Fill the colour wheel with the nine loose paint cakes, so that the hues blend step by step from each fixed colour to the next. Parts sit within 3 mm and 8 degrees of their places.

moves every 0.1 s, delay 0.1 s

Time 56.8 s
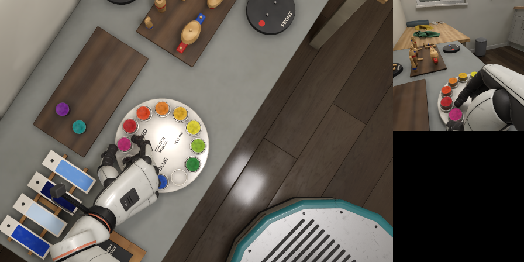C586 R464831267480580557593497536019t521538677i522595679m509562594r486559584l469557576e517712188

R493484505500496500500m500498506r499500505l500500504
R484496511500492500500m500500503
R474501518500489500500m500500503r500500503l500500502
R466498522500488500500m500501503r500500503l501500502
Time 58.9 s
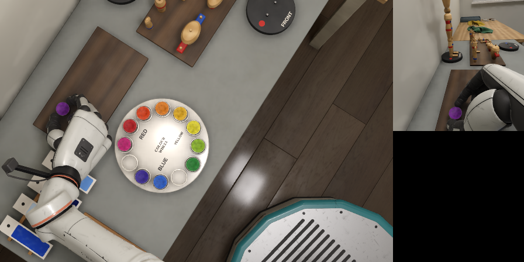C586 R430833287458580544570497571013t521543677i522592678m509561605r486557594l470555584e514726196

Rt500501499i500498499
R501497500t500505498i500495498m500500497r500500497l500501498
R501494500t501507498i501494498m500499495r500500496l501500496
R501483500m500500495r500500496l501501496
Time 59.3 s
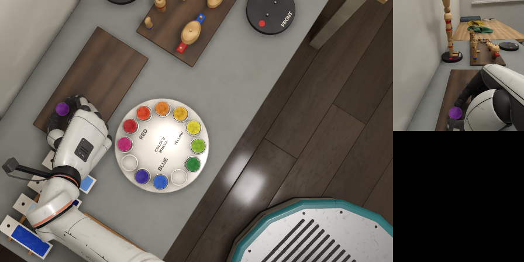C586 R430833287458580544570498571011t521543676i522590678m509562604r486557592l470556583e514727196

R503475499m500500495r500500496l501501496
R509479494500499500500i500494499m500500495r500500496l501501497
R517491487500498499500m500500496r500501496l500501497
R526497481500498499500m500500496r500501496l500501497
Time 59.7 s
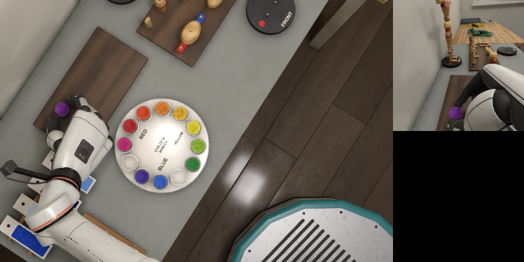C586 R432826285458580543569497572011t522544676i522590678m509561597r486557587l470557578e516720195

R532497476500498500500m500500496r500501496l500501497
R536497473500498500500m500500496r500501496l500501497
R537498472500498499500m500501496r499501497l500501497
R537500471499498499500
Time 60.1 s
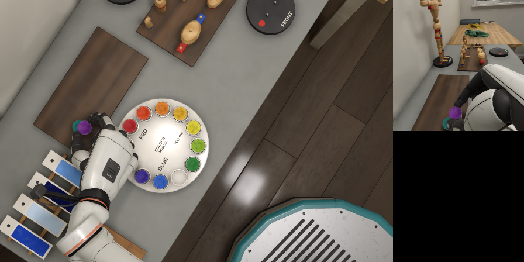C586 R446825274456579542567497575011t522544676i522590678m509562592r486558582l469558574e522706191

R537500471m500502498r499502498l500501499
R536501473499499499500
R532502476500498499500
R525504481500498499500
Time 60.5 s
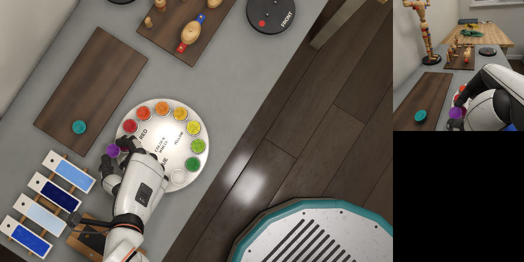C586 R461825262456580541564497576012t522544676i522590678m509564590r485560580l469560572e528695186

R517503488
R509502494
hold
hold
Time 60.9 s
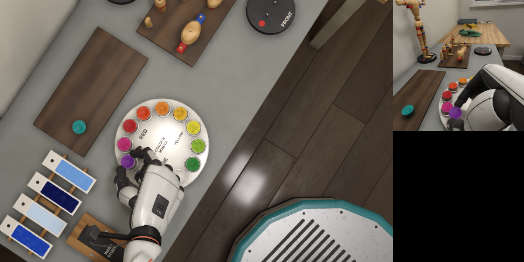C586 R467826257455580540563497577012t522544676i522590678m509564589r485560580l469560572e531692183

hold
R501506499t500505499r500501499
R501513498500499500500i501496499r500501500
R501513499t499504499m500500502r500500501l501499501
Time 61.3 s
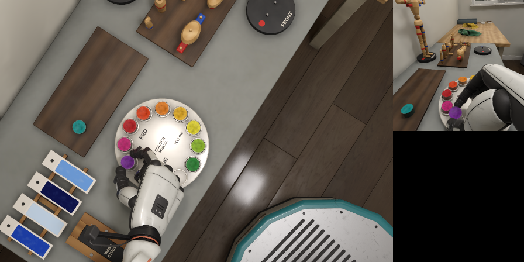C586 R467828257456580540563496577012t522544676i522590678m509564589r486561580l469560572e530693184

R502509500i500497499m500499503r500499502l501499502
R502504500t500503499m500499503r500499502l501499503
Rm500499503r500499502l501499502
Rr500500502l501499502
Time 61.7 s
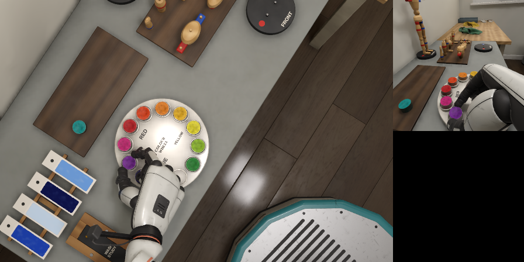C586 R467832257455580540563496578012t521544676i522591678m509563592r486560582l469559575e528696184

Rm500500502r500500502
Rt500502500i500498500r500500501
Rt500501500i500499500m500501500r500500499
R500500499t500499500i500501500m500500499l500500499
hold
R501499500t500498500i500502500
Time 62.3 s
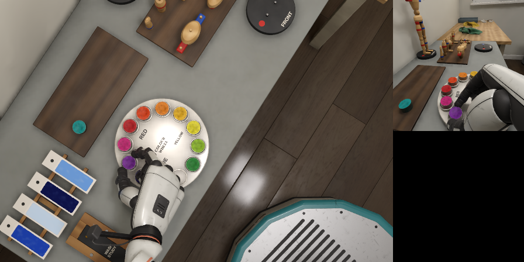C586 R467832256455580540563496578013t521543676i521592678m509563594r486559584l469558576e528696184

R502498500t500497500i500503500
R502495500
R501485500t501497500m500500503r500498504l501498503
R499477501m500501506r500497505l501497504
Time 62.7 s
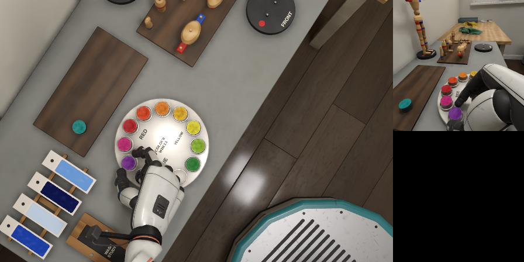C586 R467832256455580540563496578017t520540676i522595678m509562593r486559583l469558575e528695184

R491483508499496500500t501498500m500500506r500497505l501497504
R482495517499492499500m500501505r500498504l500500502
R470499526499489499500m500500503r500500503l501500503
R462497531499487499500m499500503r500500503
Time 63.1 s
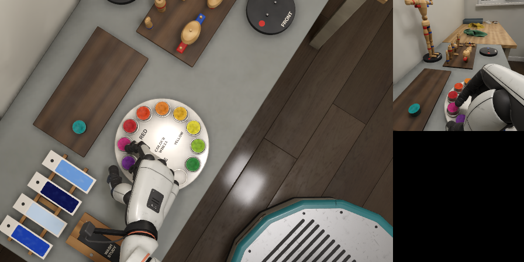C586 R463826260454581536558497581020t521538676i522596678m509562599r486556589l470554580e531693185

R461498533500487499500m499500503r500501502l501500503
R463500531500487500500m500500503r500501502
R471504525500488500500m500500503l500501502
R481505517500491500500r500501501
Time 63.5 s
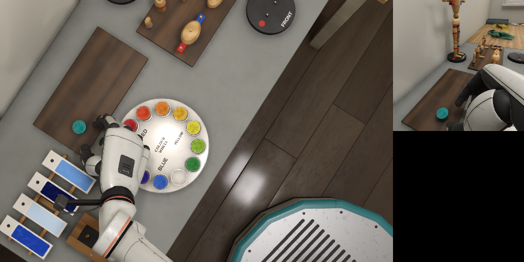C586 R445826273450583526542497591020t522538676i522596678m509562603r486556592l470555583e528699193

R491504508500495501500
Rm500500501
R501499500
hold
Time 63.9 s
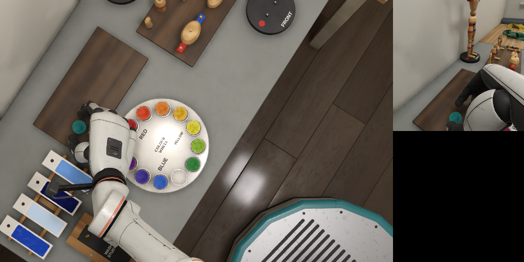C586 R440828277448583521533498594020t522538676i522596678m509562605r486557593l470556584e527702197

R501500500t500502501i500497500
R501508500t500504501i500495500
R501514500t500504500i500494500
R501513500t500506500i500494500
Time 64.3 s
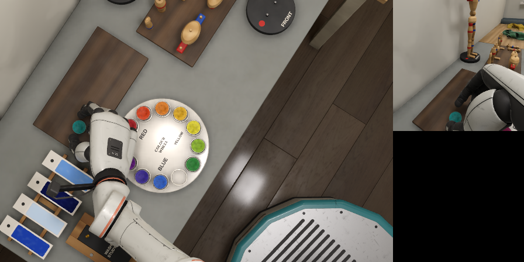C586 R440829277448582521533497594017t522539677i522594678m509562605r486557593l470556584e527703197

R502506500t500504499i500496499m500500499
Rt500507498i500494498m500500496r499500497l500501497
Rt500508498i501493498m500499495r500500496l501500496
R501498500t500508498i501493498m500500495r500500496l501501496
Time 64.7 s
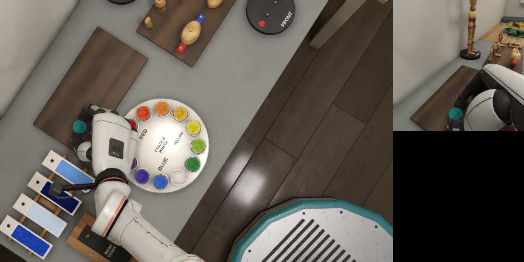C586 R440833277447582521534497594012t522542677i522590678m509562604r486557593l470556584e526706198

R501494500m500500495r500500496l501501496
R501483500m500500496r500500496
R502475499500499500500m500500496r500501496l500501497
R510480496500495500500m500500496r500501496l500501497
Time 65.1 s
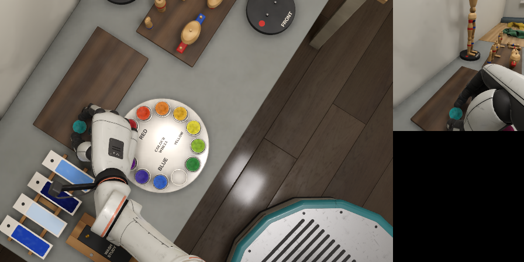C586 R440830277447582521534497594011t522543677i522589678m509562598r486557587l470557578e527704197

R521491492500491500500m500500496r499501496l500501497
R531497487500488500500m500500496r499501496l500501497
R537497484500487500500m500501496l500501497
R541497482500487499500r500502498
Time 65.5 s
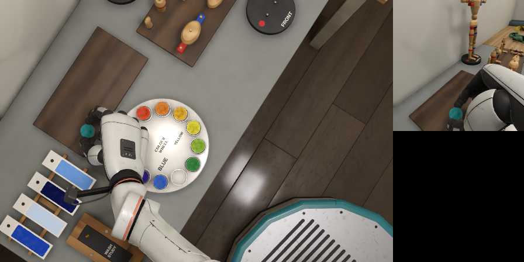C586 R447825274446582515522497597011t522543676i522590678m509562593r486558582l469558574e534695196

R541499481499487499500m500502498r500502498
R541500482499487500500
R543500481499487500500
R544499481500486500500
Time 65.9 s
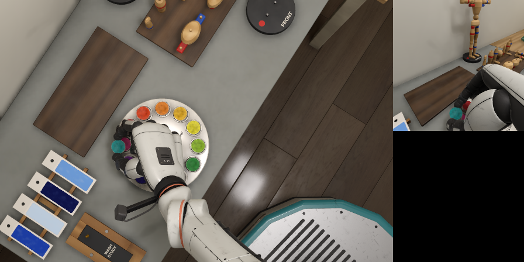C586 R465824265445583504503496600012t522543676i522590678m509564589r486560580l469559572e545686197

R544499480500485500500
R543501480499485500500
R540502482499486500500
R534503485499487500500
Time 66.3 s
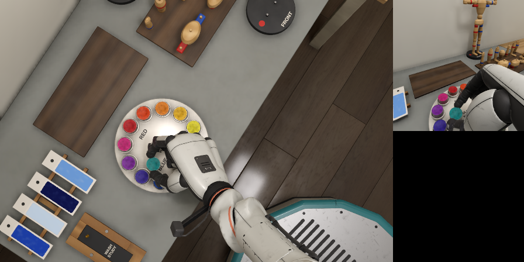C586 R484825256445583493481496598012t522543676i522590678m509564589r486560580l469559572e557680198

R525503489499488500500
R516502494499491500500
R507501498
R501500499500499500500
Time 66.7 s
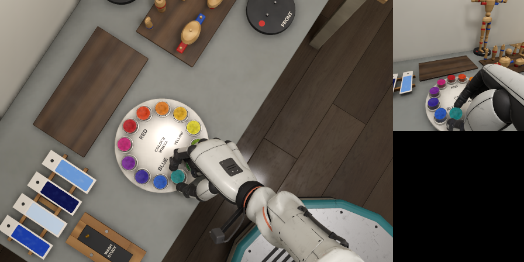C586 R495826250447583483465497594012t521543676i522590678m509564589r486560580l469559572e564679202

R500499500
hold
R500503500t501507499i501494499r499501500
R499510499t500506499i500495499m500499501r500501501l500500501
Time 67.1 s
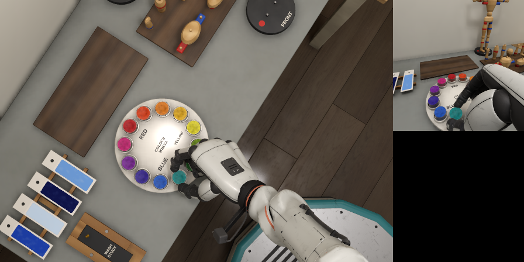C586 R495826250448583483464497593012t521543676i522590678m509564589r486560580l469559572e564679202

R499513499t500505499m500499502r500500502l501499502
R500511500i500495499m500499503l501499502
R500506500t501504499m500499504r500499502l501499502
Rr500499502l501499502
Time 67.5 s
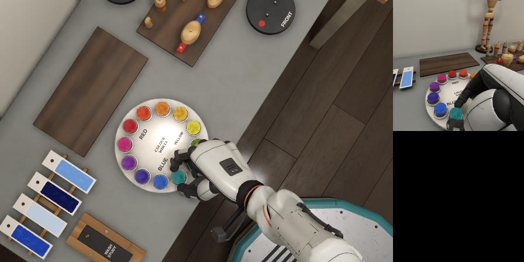C586 R495831250448583483464497593012t521543677i521590678m510563591r486560582l469558574e561682206

Ri501495499m499500503
Rt500504499r500500502l501500502
hold
R501500499t500502499i500498499r499500500l500500501
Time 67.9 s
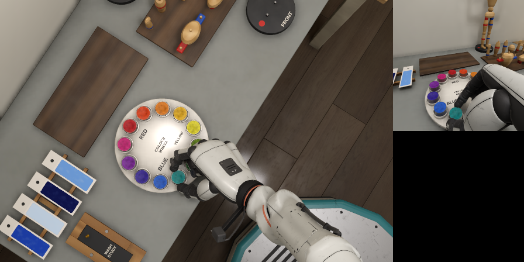C586 R495831250448583483465497593012t522543677i522591678m509562594r486559584l470557576e561683206

R501501499t501500500i499500500m501500499r500500499l500500499
Rt500499500i499501500
Rt500498500i500502500
Rt500498500i500502500
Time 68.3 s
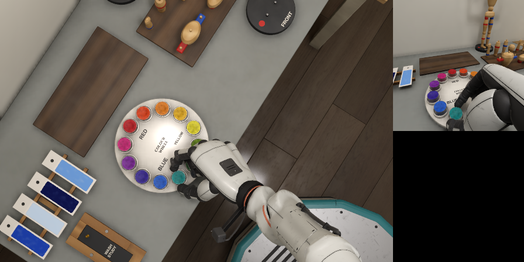C586 R495832249448583483464497593013t522542677i521592678m510562594r486559584l469558576e561683207

R501498500t500497500i500503500
R501491500t500492500i500507500m499500503r500499503l500499502
R500480500t500487500i500512500m499497505l501497504
R500468500t500484500i500515500m500497506l501497504
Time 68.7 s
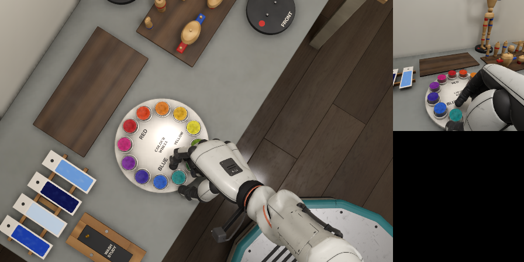C586 R495829250448583483465497593022t522536677i522597678m509562595r486559586l469557577e561682205

R501458500t500487500i500512500m500498505r500500503l501498504
R501456499m500502506
R501458500r499500503
R501470500m500502503r499500503l500501502
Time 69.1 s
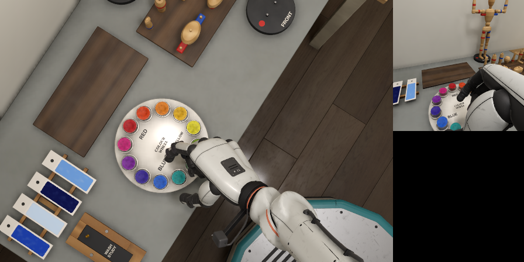C586 R495812250447583483465497594044t522521677i522611678m509561603r486558589l470554582e571673192

R500486500r500500503
Rm500500501l500501502
R500500500r500499502
hold
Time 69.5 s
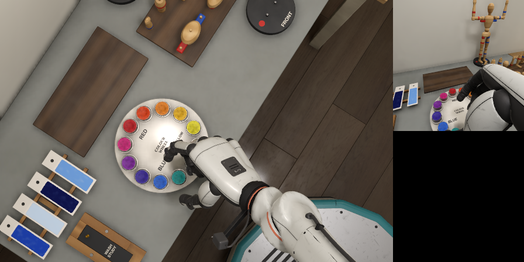C586 R495806250448584483465497593045t522520677i522612678m509562605r486558592l470555584e575669185

hold
hold
hold
hold
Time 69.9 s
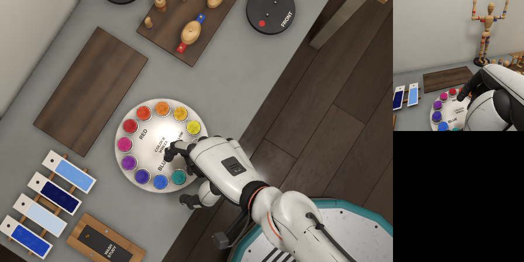C586 R495806250448583483464497593045t522520677i522612678m509562605r486557593l469555584e575670185

hold
hold
hold
hold
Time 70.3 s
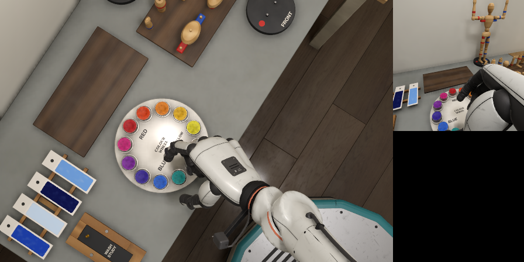C586 R495806250448583483464497593045t522520677i522612678m509562605r486557593l469555584e575670185

done
